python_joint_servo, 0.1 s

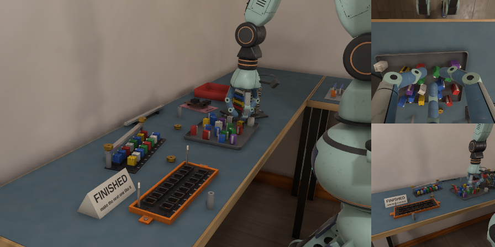R joints 5 15 138 1 20 -66, 307 -27 87, 1 0 -100, 49 87 0, 26, tips 0 -22 146, 18 11 146, -18 11 146. Torso joints 275. Base. Camera -42 1105 465, 41 -85 -34, -89 -45 5
arm.servo_j([0.081, 0.254, 2.401, 0.024, 0.341, -1.157])
arm.gripper.move(0.026)
arm.move_thumb(0.000, -0.022, 0.146)
arm.move_index(0.018, 0.011, 0.146)
arm.move_middle(-0.018, 0.011, 0.146)
torso.move(0.275)
base.move(0.000, 0.000, 0.000)

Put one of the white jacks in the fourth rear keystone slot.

arm.servo_j([0.158, 0.194, 2.318, 0.042, 0.486, -1.335])
arm.gripper.move(0.028)
arm.move_index(0.019, 0.011, 0.146)
arm.move_middle(-0.019, 0.011, 0.146)
